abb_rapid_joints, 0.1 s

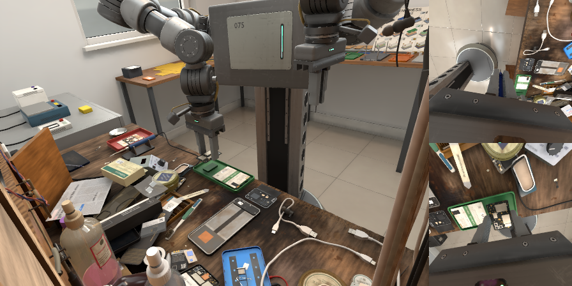R joints 110 2 -118 111 -58 10 33, 437 -40 62, 0 0 -100, -28 -96 0, 43. L joints 132 37 -109 139 -69 28 77, 370 230 218, 0 0 -100, 91 -41 0, 8. Torso joints 618. Base. Camera 956 330 425, -74 -49 -47, -50 86 -11
T_ROB_R: MoveAbsJ [110.3,2.2,-117.7,110.9,-58.1,10.0,32.9], vmax, fine, tool0;
T_ROB_R: g_MoveTo 43.1;
T_ROB_L: MoveAbsJ [132.3,36.9,-108.7,138.8,-69.5,27.6,77.0], vmax, fine, tool0;
T_ROB_L: g_MoveTo 8.3;
Set_torso [618.4];
Set_base [0.0,0.0,0.0];

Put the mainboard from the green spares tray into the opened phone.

T_ROB_R: MoveAbsJ [110.0,2.1,-117.9,109.9,-58.1,10.4,32.1], vmax, fine, tool0;
T_ROB_R: g_MoveTo 37.2;
T_ROB_L: MoveAbsJ [131.9,36.9,-109.1,137.9,-69.7,27.4,75.9], vmax, fine, tool0;
T_ROB_L: g_MoveTo 0.2;
Set_base [9.8,0.1,0.8];
